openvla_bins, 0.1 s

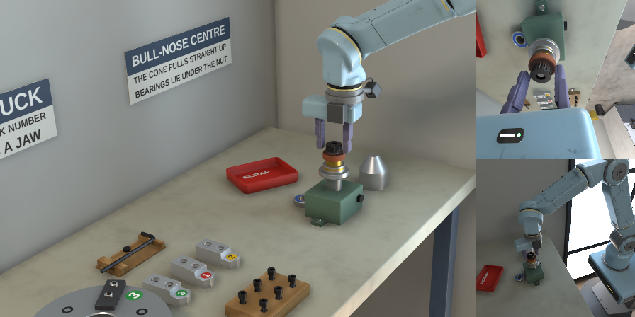R 198 -25 1396, 5 92 39, 86 16 -48, 42. Camera 680, -5 -92 -39

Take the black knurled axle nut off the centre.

125 129 126 130 164 143 148
